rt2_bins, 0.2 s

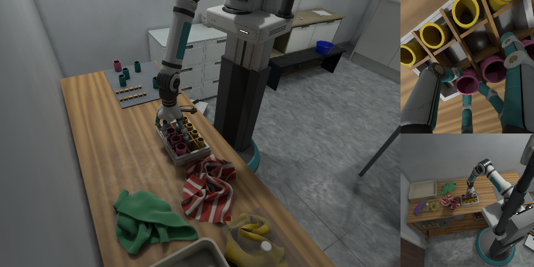R 592 129 72, 0 0 -100, 98 -18 0, 37, tips 0 -26 146, 89 -29 145, 16 22 146, -16 22 146, -89 -29 145. Base. Camera 1054 738 769, -54 -50 -68, -71 70 5

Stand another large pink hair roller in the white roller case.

0 128 128 127 128 128 128 196 128 120 131 128 128 128 132 134 130 122 133 130 128 128 128 128 128 128
